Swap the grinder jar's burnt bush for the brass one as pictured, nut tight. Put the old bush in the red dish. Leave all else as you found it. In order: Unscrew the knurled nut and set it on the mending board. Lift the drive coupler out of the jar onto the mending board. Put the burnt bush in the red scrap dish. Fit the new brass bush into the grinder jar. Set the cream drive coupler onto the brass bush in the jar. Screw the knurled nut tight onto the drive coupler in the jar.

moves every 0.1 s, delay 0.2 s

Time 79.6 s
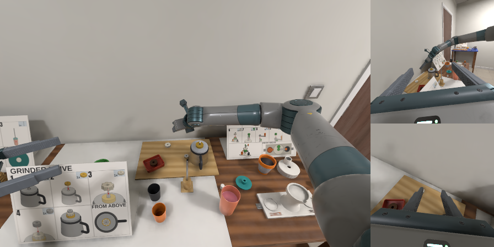C536 R489637425472572563591500541059e587571354 L415582325582509557558493419128e386641240

R472549514501504500503
R487564507e467539495
R496568502e477540492
R501564499e483537491
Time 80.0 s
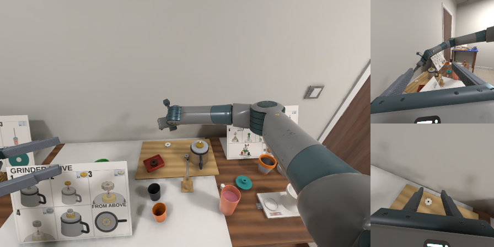C536 R473644433476572565594500535061e567576358 L415582325582509557558493419128e387641240

R503554498
R502536498
R502520499
R501509499
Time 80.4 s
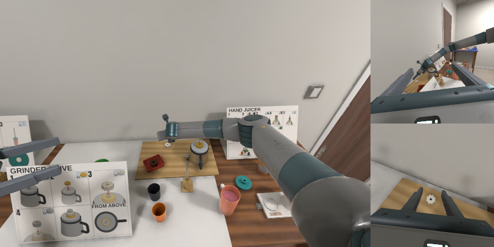C536 R471665434476572565594500534062e560588355 L415582325582509557558493419128e386641240

hold
hold
hold
hold
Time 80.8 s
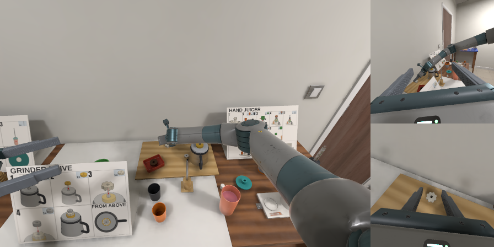C536 R471671434476572565594500534062e559591354 L415582325582509557558493419128e386641240

hold
hold
R502499499
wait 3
R501504499500500500494
R501509499500500500488
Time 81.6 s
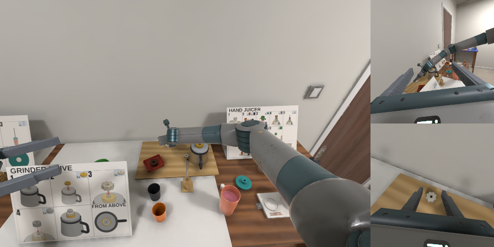C536 R471671434476572565594500534062e559591354 L415582325582509557558493419128e386641240

R501512499
R501512499
R501509499
R501506499
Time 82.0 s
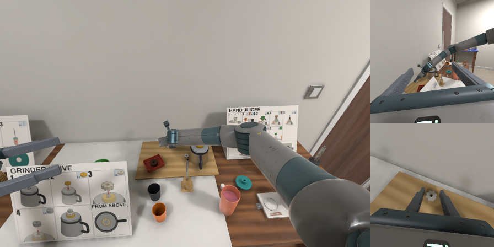C536 R472674434476572565594500534050e558593354 L415582325582509557558493419128e386641240

hold
hold
hold
R501499499500500500460
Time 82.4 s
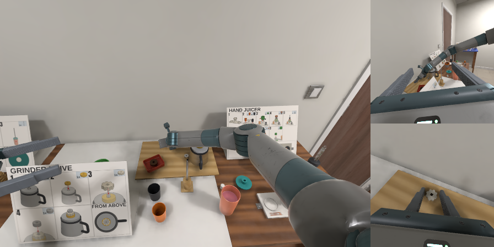C536 R472676434476572565594500534050e558594353 L415582325582509557558493419128e386641240

R501499499500500500460
R501499499500500500460
R501499499500500500490
R501493499500500500490
R501483499500500500490
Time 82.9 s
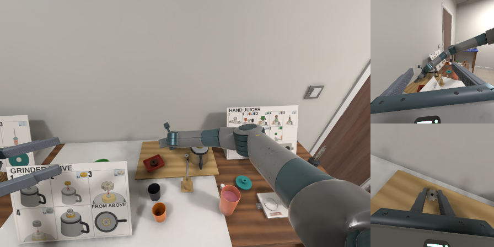C536 R472676434476572565594500534036e558594353 L415582325582509557558493419128e386641240

R501467499
R500451499e508471509
R502439498500499500500e513464510
R505432497e516460510
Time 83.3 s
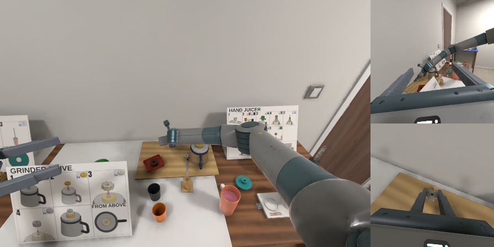C536 R472672434476572565594500534036e559592354 L415582325582509557558493419128e386641240

R513433492500498500500e527461507
R523436487500498500500
R536447479499497500500
R548460473499497500500
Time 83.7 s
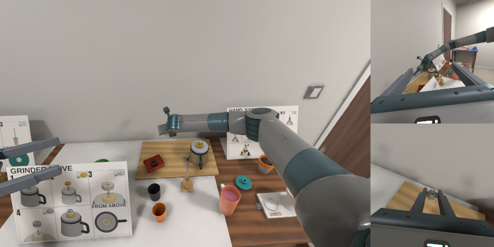C536 R473652433476572565594500535036e565580357 L415582325582509557558493419128e387642240

R557475469499497500500
R562487466500497500500e565489482
R564495465e567491477
R564499464500498500500
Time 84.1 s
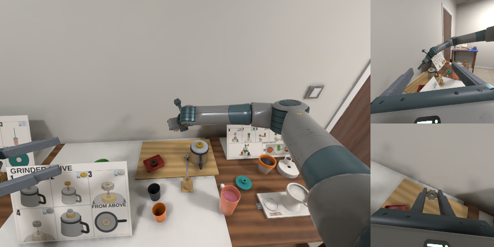C536 R489637425473572564592500538036e583572356 L415582325582509557558493419128e386641240

R561504465499498500500
R557508468499498500500
R545510475
R529512483500499500500
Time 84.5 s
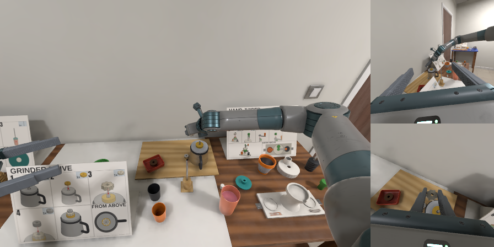C536 R509637414472572564591500541036e605570348 L415582325582509557558493419128e386641240

R514511491500499500500
hold
R501504498
hold
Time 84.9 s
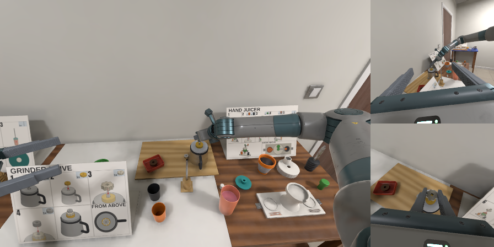C536 R518640410471572563591500542036e616571341 L414582325582509557558493419128e386641241

hold
hold
R500499499
hold
hold
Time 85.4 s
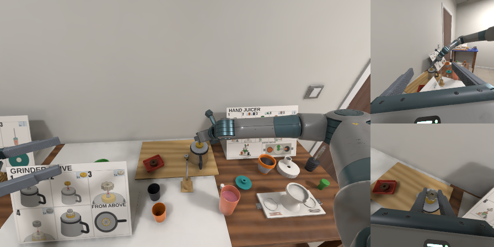C536 R518641409471572563591500542036e616571340 L415582325582509557558493419128e386641240

hold
hold
R499499498
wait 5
R499500499
R499501499
R499503499
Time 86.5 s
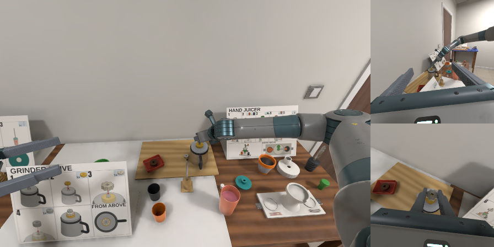C536 R518641409471572563591500542036e616571341 L415582325582509557558493419128e386641240

R500505498
R500506498
R500506498
R500506499e497501502
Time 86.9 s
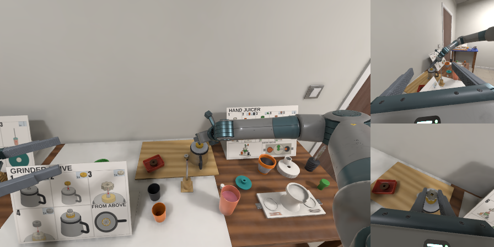C536 R518643409471572563591500542036e616572341 L415582325582509557558493419128e386641240

R500506499e497501502
R500506499e497501502
R500506499
R501506499
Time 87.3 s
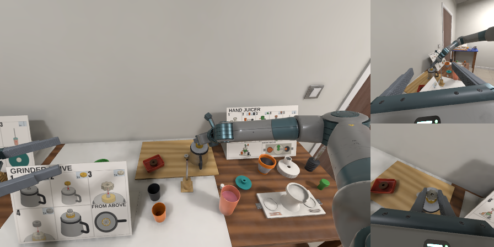C536 R518645409471572563591500542036e615573341 L415582325582509557558493419128e386641240

R500507499
R500509498
R500499499500500500500
hold
